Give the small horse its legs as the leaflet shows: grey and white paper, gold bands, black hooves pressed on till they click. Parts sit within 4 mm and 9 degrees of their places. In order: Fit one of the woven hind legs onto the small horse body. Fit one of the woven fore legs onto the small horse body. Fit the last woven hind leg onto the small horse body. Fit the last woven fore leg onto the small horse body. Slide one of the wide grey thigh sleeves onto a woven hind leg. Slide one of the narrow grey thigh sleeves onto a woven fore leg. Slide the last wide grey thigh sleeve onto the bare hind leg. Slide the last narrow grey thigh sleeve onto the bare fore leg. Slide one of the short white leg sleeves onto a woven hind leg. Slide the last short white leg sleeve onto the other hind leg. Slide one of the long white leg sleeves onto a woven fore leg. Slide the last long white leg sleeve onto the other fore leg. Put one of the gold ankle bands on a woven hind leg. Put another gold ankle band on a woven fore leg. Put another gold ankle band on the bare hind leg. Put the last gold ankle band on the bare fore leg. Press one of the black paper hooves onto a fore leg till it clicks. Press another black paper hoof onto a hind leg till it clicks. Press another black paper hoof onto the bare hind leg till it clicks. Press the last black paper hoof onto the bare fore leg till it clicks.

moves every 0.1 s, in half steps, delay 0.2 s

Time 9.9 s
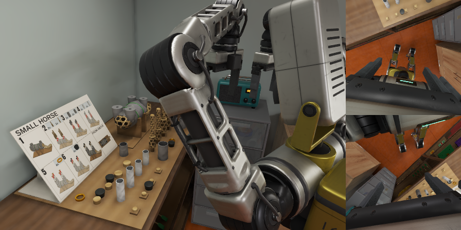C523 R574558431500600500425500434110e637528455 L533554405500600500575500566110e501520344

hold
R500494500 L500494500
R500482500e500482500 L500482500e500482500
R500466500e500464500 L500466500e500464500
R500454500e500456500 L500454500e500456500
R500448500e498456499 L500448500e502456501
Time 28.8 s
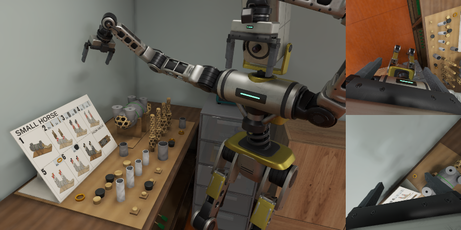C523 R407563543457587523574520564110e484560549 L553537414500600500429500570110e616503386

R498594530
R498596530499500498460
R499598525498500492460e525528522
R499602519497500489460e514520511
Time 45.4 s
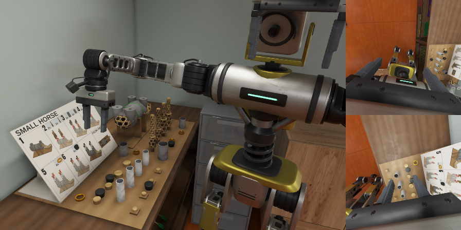C523 R441589427493598484407500536050e475554503 L548520359500600500418500557110e613486342

R501500502 B500500421
B500500420
B500500419
B500500418
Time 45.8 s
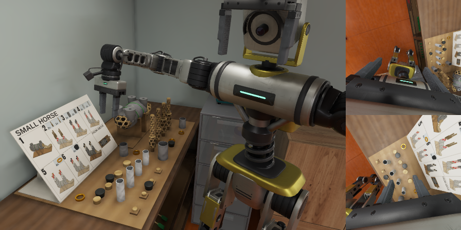C523 R446589459490598486418500557050e497554524 L533520367500600500433500574110e592486335

B500500419
B500500421
B500500424
B500500427
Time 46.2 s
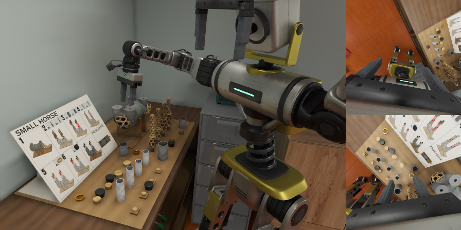C523 R459589490487598489434500575050e525554540 L521520379500600500454500589110e570486334

B500500431
B500500436
B500500442
B500500448
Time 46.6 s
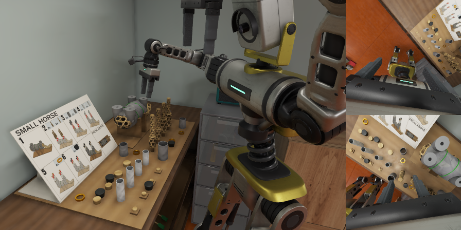C523 R476589514485598492452500588050e551554549 L513520392500600500474500597110e551486337

R499500498 B500500454
B500500462
B500500470
B500500477
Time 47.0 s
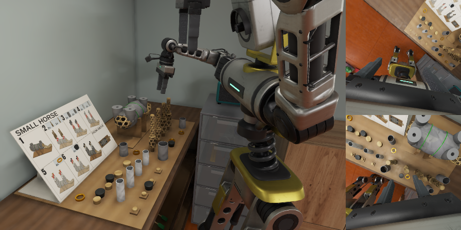C523 R491589528483598494466500594050e569554551 L509520402500600500489500599110e539486341

R498500499 L499500498 B500500485
hold
hold
hold
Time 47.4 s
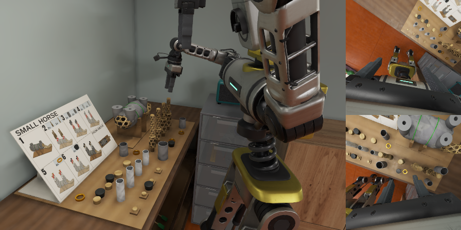C523 R497589532483598495472500596050e574554551 L507520406500600500495500600110e535486343

hold
hold
R501506516501502502500
R500512534499506504500
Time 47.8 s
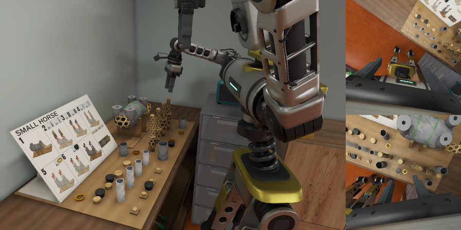C523 R497589532483598495472500596050e574554551 L507520406500600500495500600110e535486343

R499518552498516507500
R497524566499524511500
R496526570500528513500
R498526570500528513497e531514491
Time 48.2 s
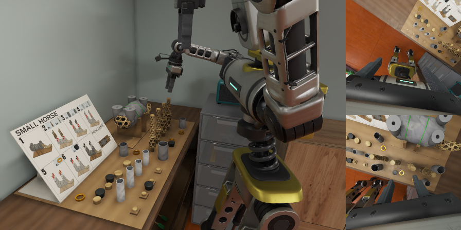C523 R497593543478597497483499599050e579555550 L507520406500600500495500600110e535486343

R498526570500530515500e526516490
R498526570500530515497e524512491
R497528566500526513497e515508493
R498530561501522510497
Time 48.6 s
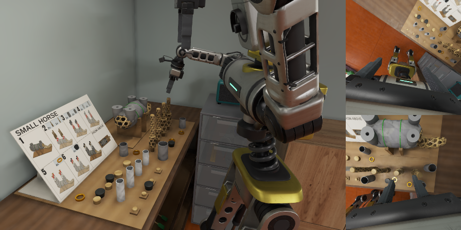C523 R496599558468595502505499600045e585557548 L507520406500600500495500600110e535486343

R499526544500516508497
R501520525501508504497
R501510510500502500497
R501502504500500500500
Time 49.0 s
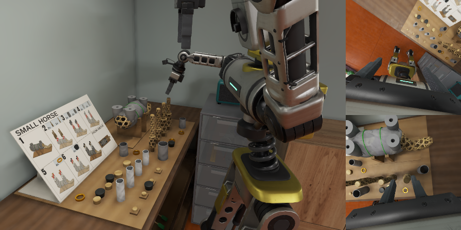C523 R496605568463593506517500599039e586558547 L507520406500600500495500600110e535486343

R500500500
hold
hold
hold
hold
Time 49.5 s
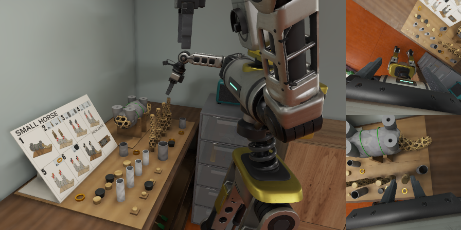C523 R496605568463593506517500599038e586558547 L507520406500600500495500600110e535486343

R498500499
hold
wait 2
R500514500500500500495
R500530500
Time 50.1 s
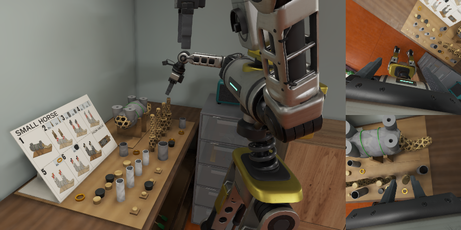C523 R496605568463593506517500599038e586558547 L507520406500600500495500600110e535486343

R500546500500500500494
R500554500e498504501
R501546502e500506500
R501532502e500504500
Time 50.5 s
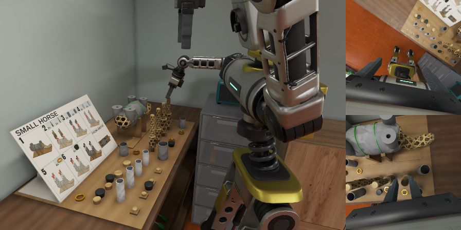C523 R496614568463593506517500599028e586558547 L507520406500600500495500600110e535486343

R500524500e498500501
R500518500e498500501
R500510500e498500501
Re500500500
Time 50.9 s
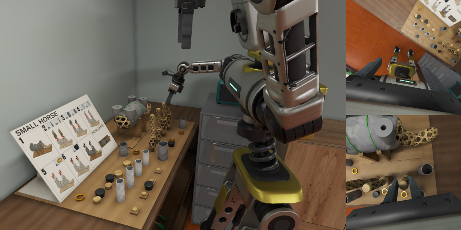C523 R496620568463593506517500599028e585559547 L507520406500600500495500600110e535486343

hold
R500500500500500500495
hold
R500500500500500500495
hold
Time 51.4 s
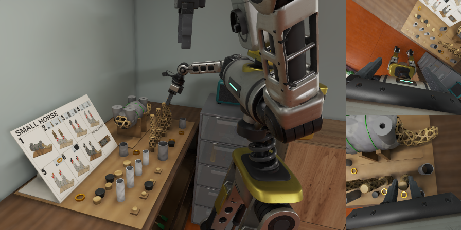C523 R496621568463593506517500599023e585559547 L507520406500600500495500600110e535486343

R500500500500500500495
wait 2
R500480500
R500458500
R494438495
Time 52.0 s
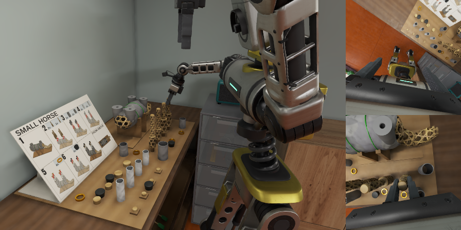C523 R496619568463593506517500599022e586559547 L507520406500600500495500600110e535486343

R485424492e489502503
R468416484
R453414476
R440420468
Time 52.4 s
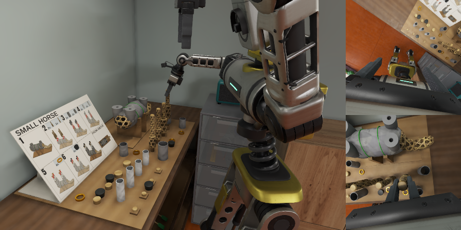C523 R492603567463593506517500598022e583558548 L508520406500600500495500600110e535486343

R433424464
R426432462
R421438459
R418444458
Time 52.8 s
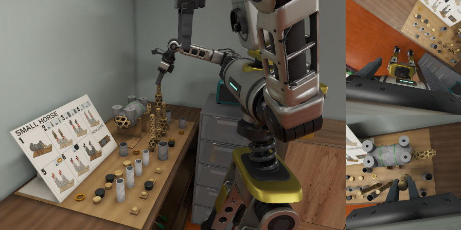C523 R478586559463593506517500599022e568553552 L507520406500600500495500600110e535486343

R418450456
R413456455
R411462454
R408472450e409470475
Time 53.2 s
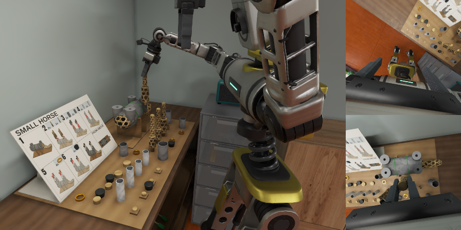C523 R460575549463593506517500599022e548547552 L507520406500600500495500600110e535486343

R408480450e411466468
R413486453
R421496459
R441508470
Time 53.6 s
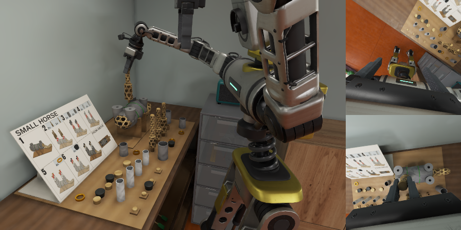C523 R440570539464593506517500599022e528541545 L507520406500600500495500600110e535486343

R465512481
R485508492
hold
hold
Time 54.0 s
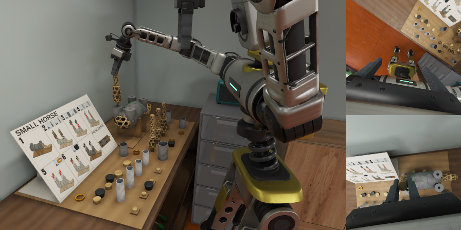C523 R431572534463593506517500598022e520540540 L507520406500600500495500600110e535486343

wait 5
R502500501
hold
hold
hold
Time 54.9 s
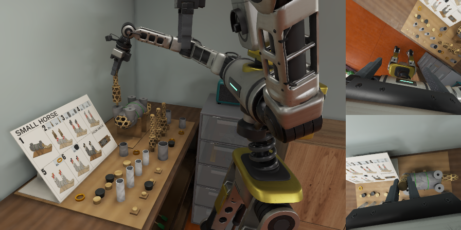C523 R431572534463593506517500599022e521540541 L507520406500600500495500600110e535486343

R498502501
R498506501
R500510500
R500512500
R500512500
R501512502
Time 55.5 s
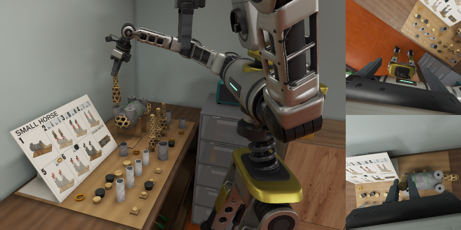C523 R431574534463593506517500599022e521540541 L507520406500600500495500600110e535486343

R501512502
R500512500
R502512499
R500510500
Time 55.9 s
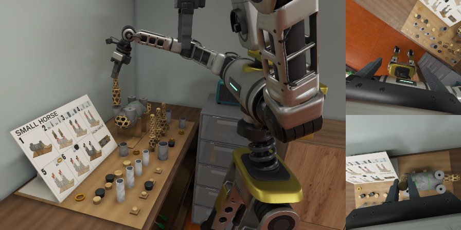C523 R431576534463593506517500599022e521541541 L507520406500600500495500600110e535486343

R500510500
R500512500
R500512500
R500512500
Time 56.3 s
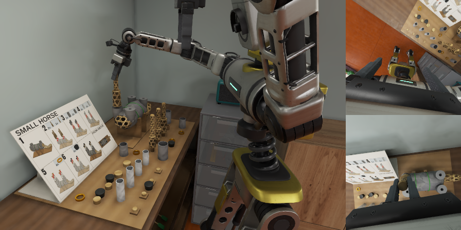C523 R431579534463593506517500599022e521542541 L507520406500600500495500600110e535486343

hold
hold
hold
R500502500500500500516
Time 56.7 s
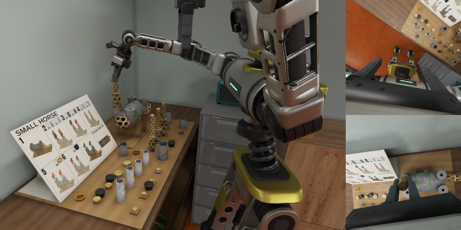C523 R431580534463593506517500599022e522543542 L507520406500600500495500600110e535486343

hold
hold
R500500500
R508498498500502500500
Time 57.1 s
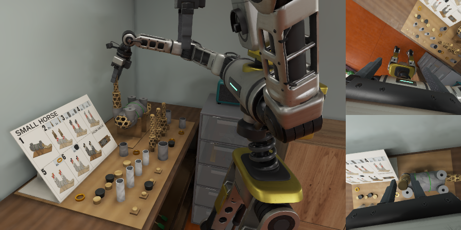C523 R431581534463593506517500599038e522543542 L507520406500600500495500600110e535486343

R525494494500504500500
R548494488500510500500
R572502474500520500500
R583516465500530500500
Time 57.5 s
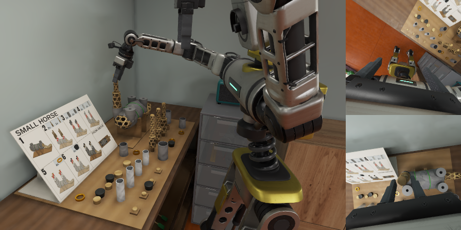C523 R437580533463593508521500598038e526543544 L507520406500600500495500600110e535486343

R584528460500534500500
R579536457499536498500
R575542457499538498500
R570548456499538498500
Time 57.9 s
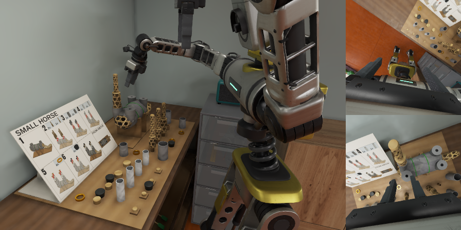C523 R455585524466592517544500590038e536546549 L507520406500600500495500600110e535486343

R570552454498538499500
R567554453498538499500
R563558454499534498500
R555554461500526500500
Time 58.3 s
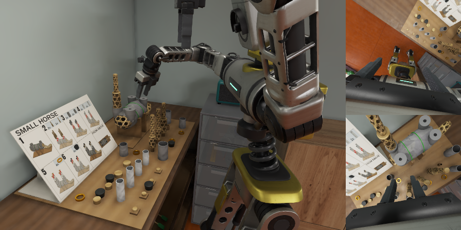C523 R470596514472593525568500573038e538548549 L507520406500600500495500600110e535486343

R538542472500514500500e495502497
R521526485e497498497
R507512494
hold
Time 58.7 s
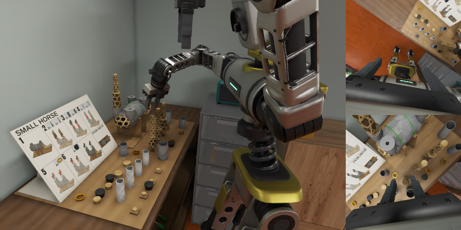C523 R479605508475592529576500565038e537549549 L507520406500600500495500600110e535486343

hold
hold
hold
R500514500500502500495
R500530500
